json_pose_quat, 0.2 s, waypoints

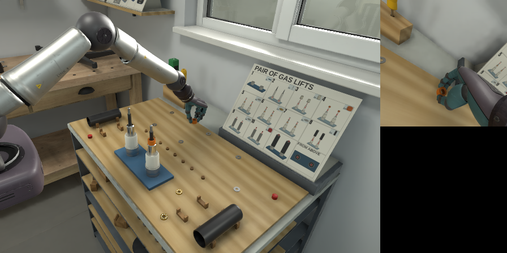R 769 48 67, 0 0 -100, 100 -7 0, 16, tips 14 29 124, 24 59 126, 6 62 125, -10 42 56, -22 42 51. Base. Camera 101 -680 629, 57 64 -52, 77 -64 5
{"arm": {"position": [0.769, 0.048, 0.067], "rotation": [0.002, -0.732, -0.681, -0.001], "gripper": 0.016, "thumb": [0.014, 0.029, 0.124], "index": [0.024, 0.059, 0.126], "middle": [0.006, 0.062, 0.125], "ring": [-0.010, 0.042, 0.056], "little": [-0.022, 0.042, 0.051]}, "base": [0.000, 0.000, 0.000]}

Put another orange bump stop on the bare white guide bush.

{"arm": {"position": [0.674, 0.058, 0.143], "rotation": [0.003, -0.709, -0.705, 0.000], "gripper": 0.001, "thumb": [0.016, 0.043, 0.120], "index": [0.023, 0.051, 0.123], "middle": [0.006, 0.055, 0.122], "ring": [-0.010, 0.043, 0.056], "little": [-0.021, 0.041, 0.052]}}
